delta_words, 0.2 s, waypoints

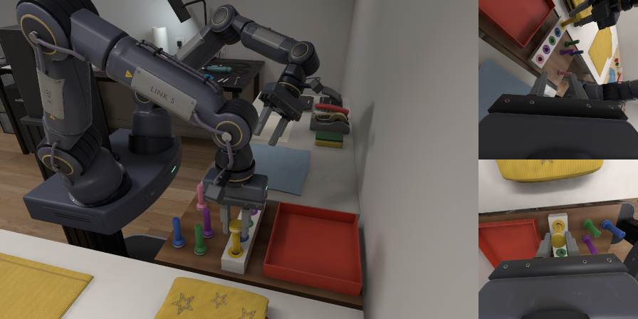R -9 430 465, 0 100 0, -96 0 26, 26. L 64 344 699, -45 70 -55, -73 -64 -22, 44. Base. Camera 529, 0 51 86, 100 1 0

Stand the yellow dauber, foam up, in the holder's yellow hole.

R down 11 tipaway 1 tipright 1 close 26 L right 1 tipleft 1 B500499499
